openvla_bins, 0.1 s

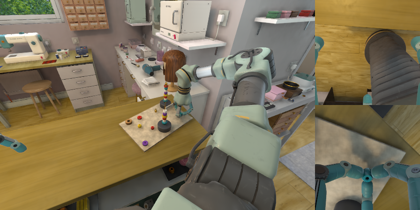R 130 55 791, 0 81 59, 53 50 -69, 15, tips 0 -15 132, 13 8 132, -14 8 132. L -363 139 272, 0 81 59, 55 -49 68, 142, tips 0 82 147, 71 -41 147, -71 -41 147. Head -57 36. Camera 535, 0 -81 -59

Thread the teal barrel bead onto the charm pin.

122 117 113 128 128 128 1 128 128 128 128 128 128 128 128 128 128 128 128 128 128 128 255 128 128 128 128 128 128 128 128 128 128 128
